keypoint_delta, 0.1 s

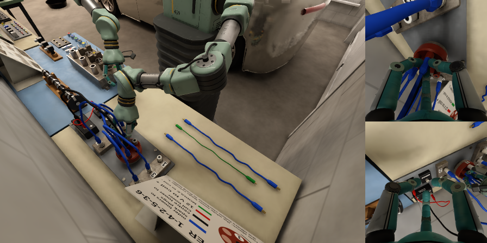R -296 544 633, 3 88 -47, 4 -47 -88, 26, tips 0 -21 147, 18 11 146, -18 11 146. L -223 598 369, -18 91 -38, 50 42 76, 10, tips 0 13 144, 12 -8 145, -10 -6 145. Base. Camera 1535, 1 80 60, 100 -2 0

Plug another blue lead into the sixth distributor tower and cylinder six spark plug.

R500500500500502505501497497t500500500i500501500m500500500 L500506501495497493505505508t500495498i492505497m508505496 B500500500
